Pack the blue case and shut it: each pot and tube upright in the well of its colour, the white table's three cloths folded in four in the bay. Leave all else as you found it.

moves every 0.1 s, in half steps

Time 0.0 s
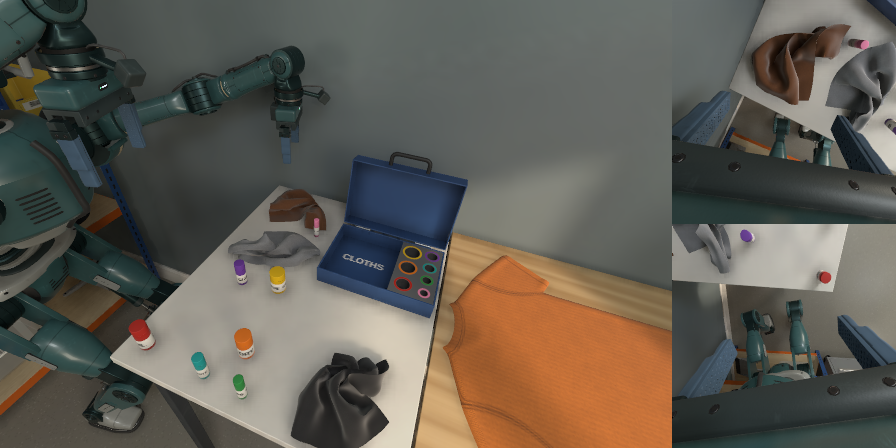C540 R422565362499600500492500400110e381544310 L479602449500600500492500400110e416578476

hold
R500496500 L500496500
R500484500e500484500 L500484500e500484500
R500468500e500468500 L500468500e500468500
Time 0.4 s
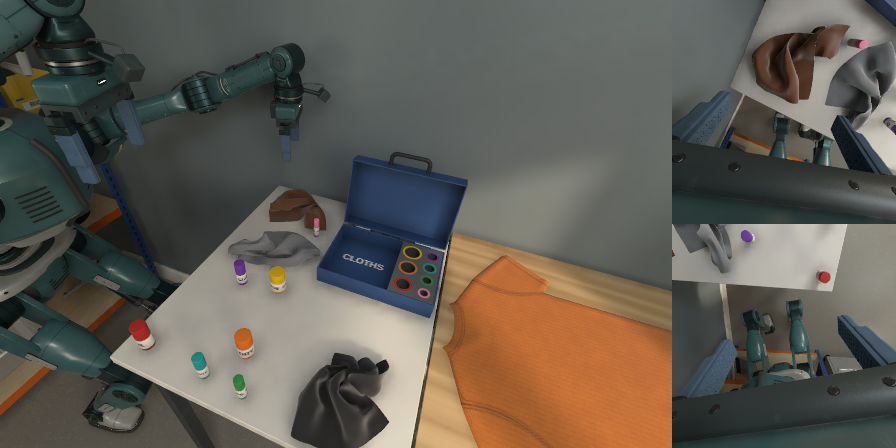C540 R422562362499600500492500400110e381543310 L479600449500600500492500400110e416576476

R498456501e500458500 L500456500e500456500
R500448500e501454504 L500448500e501452494
R500450500e500454503 L500448500e499452496
R500456500e500456500 L500456500e500456500
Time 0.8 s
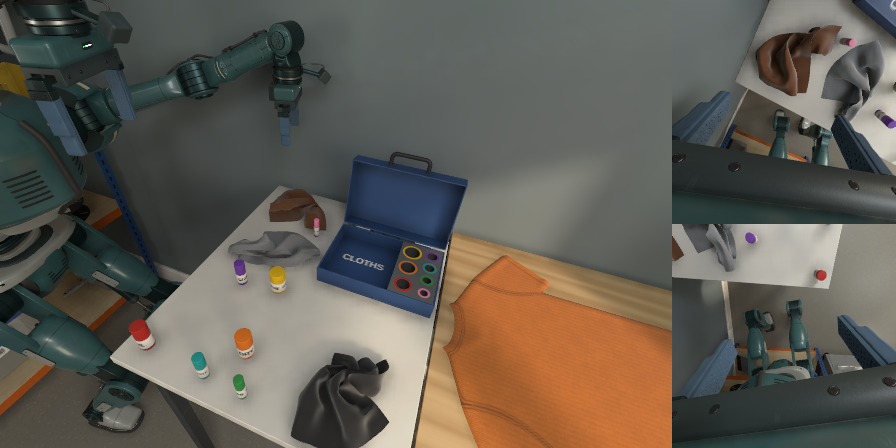C540 R422552362499600500492500400110e381534311 L479589449500600500492500400110e416566476

R500458500e500458500 L500458500e500458500
R502458499e500458500 L500458500e500458500
R500460500e500458500 L500460500e500458500
R500458500e500458500 L500458500e500458500
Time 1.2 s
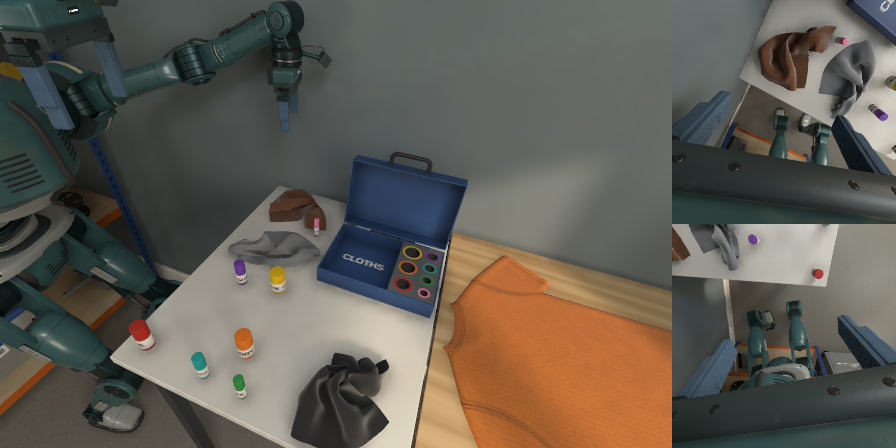C540 R422543362499600500492500400110e381524311 L479580449500600500492500400110e416557476

R500462500e500460497 L500460500e500460500
R500470500e501462494 L500470500e499466506
R500484500e501476494 L500486500e501480507
hold
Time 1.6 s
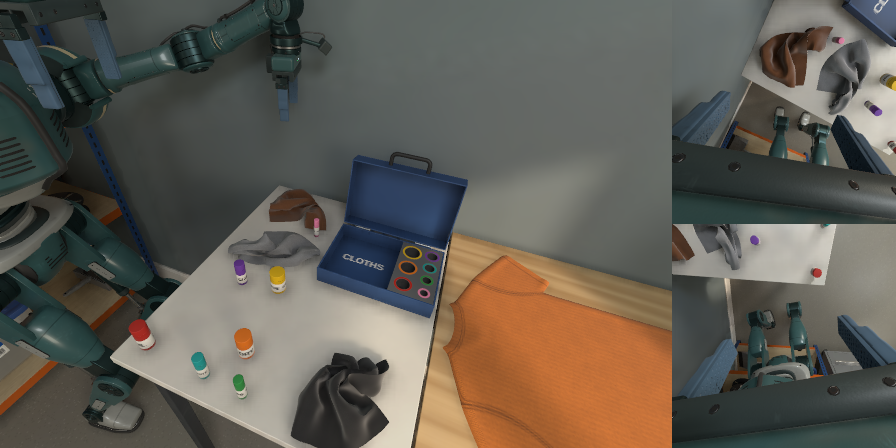C540 R422537362499600500492500400110e381517310 L479575449500600500492500400110e416550476

hold
hold
hold
hold
R500500500 B500499501
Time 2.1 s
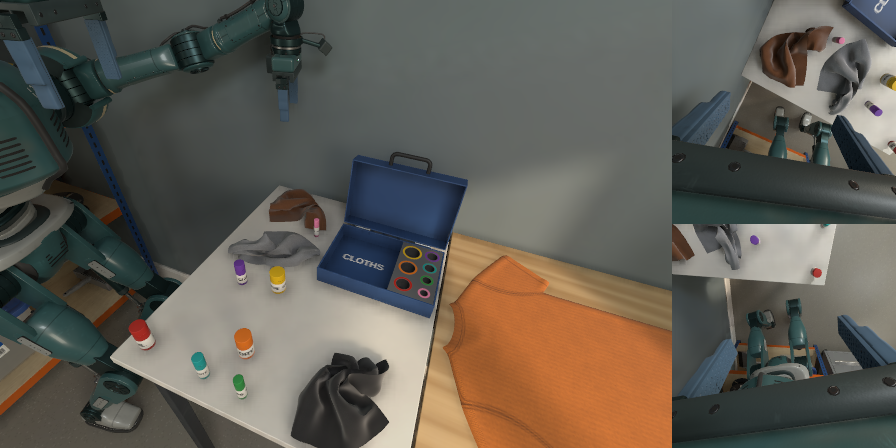C540 R422537362499600500492500400110e381517310 L479575449500600500492500400110e416550477

B499497503
B498494505
B496490508
B495487510
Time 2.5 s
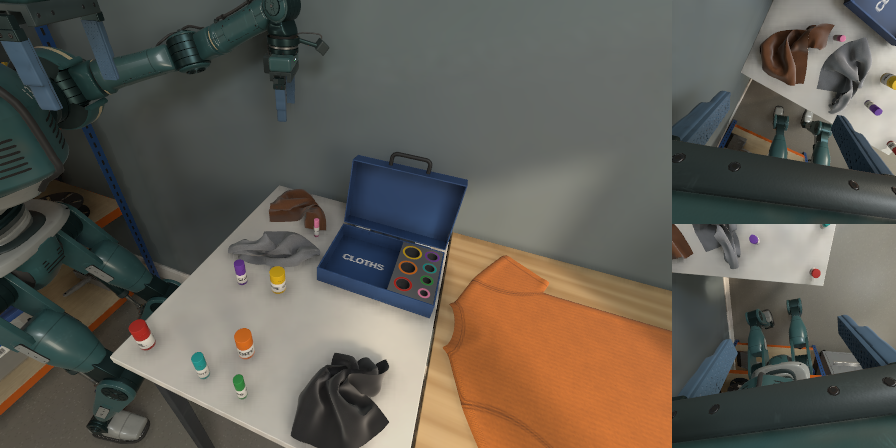C540 R422537360499600500494500400110e382517309 L477575449500600500494500400110e414550475

B495484513
B494481515
B493478518
B492476519
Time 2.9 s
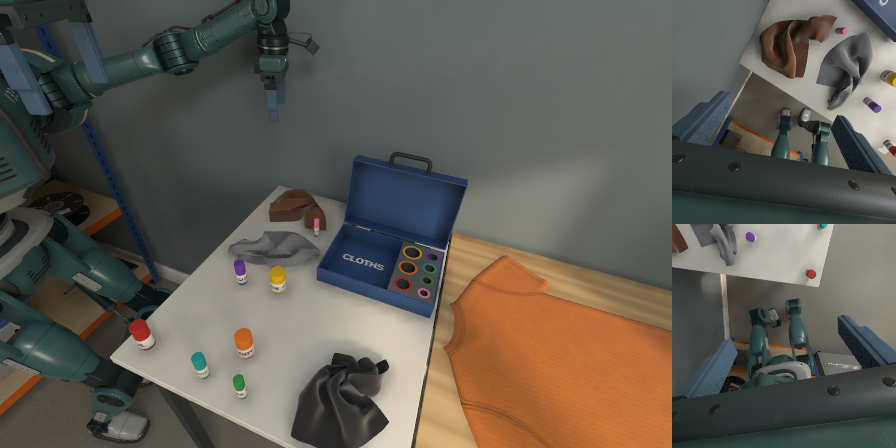C540 R420537357499600500498500400110e383517303 L472575448500600500498500400110e407550472

B491474521
B490472523
B490469525
B490467527
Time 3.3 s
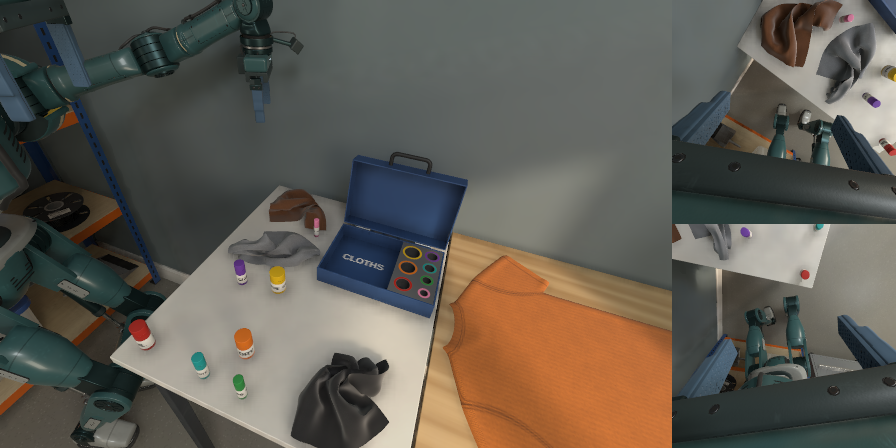C540 R418537351499600500506500400110e384517296 L462575446500600500506500400110e398550465

B489465528
B488464529
B488463531
B488462532
